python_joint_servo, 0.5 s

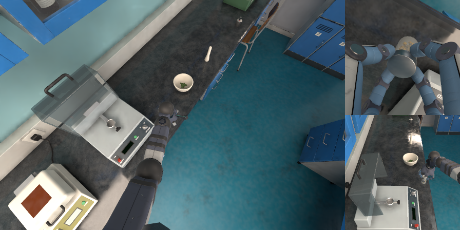R joints -24 31 53 0 -72 -135, 472 215 915, 19 9 -98, -92 36 -15, 34, tips 0 -25 145, 25 -1 145, 0 25 145, -25 0 145. Torso joints 566. Base. Camera 246 32 1710, 30 21 -93, 58 -81 0
arm.servo_j([-0.426, 0.548, 0.919, -0.007, -1.259, -2.350])
arm.gripper.move(0.034)
arm.move_thumb(0.000, -0.025, 0.145)
arm.move_index(0.025, -0.001, 0.145)
arm.move_middle(0.000, 0.025, 0.145)
arm.move_ring(-0.025, 0.000, 0.145)
torso.move(0.566)
base.move(0.000, 0.000, 0.000)

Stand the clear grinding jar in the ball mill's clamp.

arm.servo_j([-0.425, 0.554, 0.886, -0.009, -1.232, -2.349])
arm.gripper.move(0.019)
arm.move_thumb(0.000, -0.008, 0.137)
arm.move_index(-0.001, 0.001, 0.132)
arm.move_middle(0.000, -0.001, 0.133)
arm.move_ring(0.000, -0.001, 0.132)
torso.move(0.617)
